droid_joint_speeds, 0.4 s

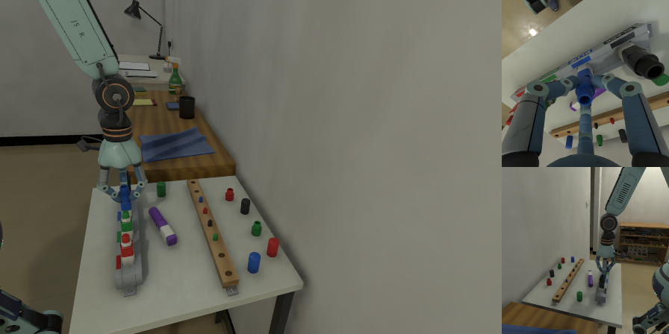R joints -7 18 133 -4 22 -21, 338 43 101, 1 -1 -100, 85 53 0, 21, tips 0 -18 146, 16 9 146, -16 10 146. Torso joints 289. Base. Camera 375 -611 519, 36 81 -46, 93 -35 11

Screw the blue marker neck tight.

[0.00, 0.00, 0.00, 0.01, 0.00, 2.19, 0.96, 0.000, 0.000, 0.000, -0.003, -0.001, -0.001, 0.000, 0.000, 0.000, 0.000, 0.000, 0.000, 0.000]
